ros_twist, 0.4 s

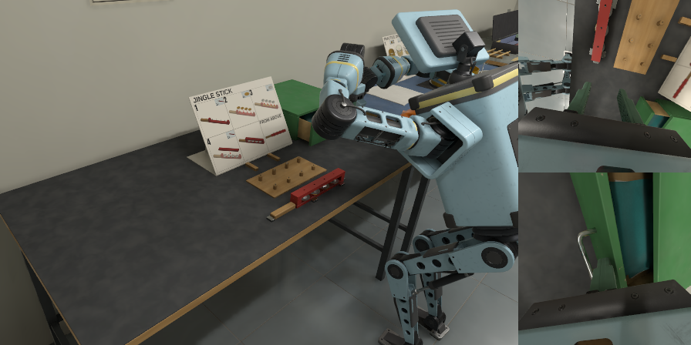R 586 -12 106, 42 3 -91, 91 0 42, 0. L 386 276 244, 0 0 -100, 100 2 0, 48. Base. Camera -336 1351 749, 62 -59 -51, -67 -74 3

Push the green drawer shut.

right_twist: {linear: {x: 0.066, y: 0.002, z: -0.001}, angular: {x: 0.00, y: 0.00, z: 0.00}}
right_gripper: {position: 0.000}
left_twist: {linear: {x: 0.000, y: 0.000, z: 0.000}, angular: {x: 0.00, y: 0.00, z: 0.00}}
left_gripper: {position: 0.048}
cmd_vel: {linear: {x: 0.000, y: 0.000}, angular: {z: 0.000}}
